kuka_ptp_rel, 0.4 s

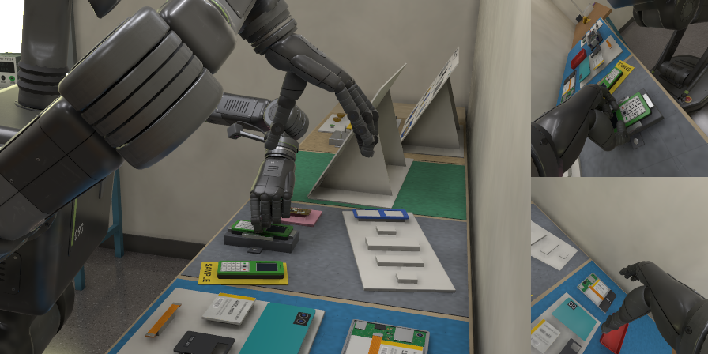R joints 136 31 -82 110 92 -97 79, 428 -72 293, 0 0 -100, 100 0 0, 96, tips 15 -12 123, 21 106 124, 4 106 125, -13 107 122, -28 104 102. L joints 76 82 -68 118 122 -76 -71, 342 281 25, 1 -2 -100, 21 98 -1, 12, tips 17 -28 105, 18 -67 106, 6 -43 74, -10 -40 66, -22 -39 59. Torso joints 185. Base. Camera 409 -869 500, -6 95 -30, 100 6 2

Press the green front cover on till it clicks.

L: PTP_REL {A1 0.03, A2 0.02, A3 0.02, A4 0.05, A5 0.01, A6 -0.01, A7 0.05}
L: GRIP(9.8)
L: SET_thumb({thumb_x -0.1, thumb_y -3.2, thumb_z -2.5})
L: SET_index({index_x 0.9, index_y 0.8, index_z -1.3})
L: SET_middle({middle_x 0.0, middle_y 0.5, middle_z -4.4})
L: SET_ring({ring_x 0.1, ring_y -0.7, ring_z -4.2})
L: SET_little({little_x 1.0, little_y 0.0, little_z -3.3})
